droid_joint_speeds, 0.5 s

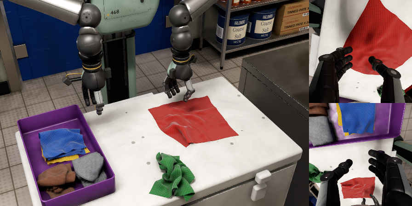R joints 129 45 -129 116 -71 21 -22, 479 -262 997, -1 0 -100, -100 4 1, 40, tips 0 -29 145, 23 28 147, 0 28 147, -23 28 147. L joints 110 19 -113 110 -68 12 21, 467 63 930, 0 1 -100, 93 36 1, 40, tips 0 30 145, 23 -28 147, 0 -28 147, -23 -28 147. Torso joints 716. Base. Camera 1491 -527 1780, -72 34 -60, 43 90 0

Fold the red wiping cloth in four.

[-0.22, -0.39, 0.12, -0.15, 0.14, -0.01, 0.30, 0.68, 0.000, 0.000, 0.000, 0.000, 0.000, 0.000, 0.000, 0.000, 0.000, 0.000, 0.000, 0.000, 0.07, 0.20, -0.16, -0.12, 0.02, 0.05, -0.78, 0.68, 0.000, 0.000, 0.000, 0.000, 0.000, 0.000, 0.000, 0.000, 0.000, 0.000, 0.000, 0.000, 0.003, 0.000, 0.000, 0.000]
